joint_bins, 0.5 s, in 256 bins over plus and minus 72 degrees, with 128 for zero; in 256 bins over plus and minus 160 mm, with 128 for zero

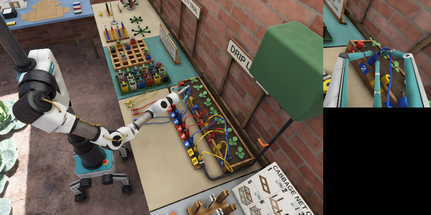R joints 36 7 -58 61 -20 -5 139, 770 162 130, 74 62 -26, 65 -75 10, 33, tips 0 -23 199, 20 11 199, -18 12 199. Torso joints 427. Base. Camera 436 -760 1156, 10 61 -79, 98 -18 -1

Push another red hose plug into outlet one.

128 142 118 150 134 115 134 49 128 128 128 128 128 128 127 128 128 128 128 128 128
